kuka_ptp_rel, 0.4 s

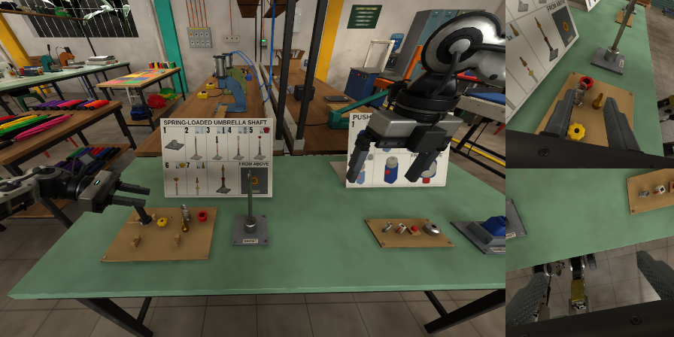R joints 115 60 -96 110 -73 101 -129, 393 -261 289, 0 0 -100, 0 -100 0, 110. L joints 55 64 -66 68 -34 74 -96, 490 306 140, 15 -89 -42, -98 -17 1, 36. Torso joints 397. Base. Camera 127 -2 505, 80 -1 -59, -2 -100 0

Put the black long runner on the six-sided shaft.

L: PTP_REL {A1 1.28, A2 -1.43, A3 0.80, A4 -15.02, A5 -2.62, A6 8.14, A7 -4.86}
L: GRIP(38.5)
